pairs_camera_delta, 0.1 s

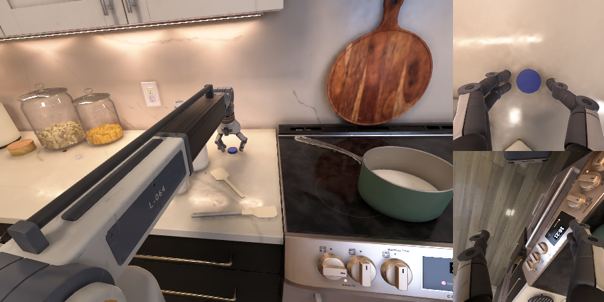R 455 177 260, 8 86 50, -34 -45 83, 126, tips 0 -75 146, 12 74 147, -12 74 147. L 24 -14 944, 14 71 69, 96 6 -26, 57, tips 0 38 145, 12 -36 146, -12 -37 147. Camera 483, -8 -86 -51

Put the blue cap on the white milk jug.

R: position x=+0 y=+0 z=+0 rotation rx=+0.1 ry=+0.0 rz=+0.0 | L: position x=+0 y=+0 z=+0 rotation rx=+0.0 ry=+0.0 rz=-0.1 grip=-7 thumb thumb_x=+0 thumb_y=-5 thumb_z=+0 index index_x=+0 index_y=+4 index_z=+0 middle middle_x=+0 middle_y=+4 middle_z=+0
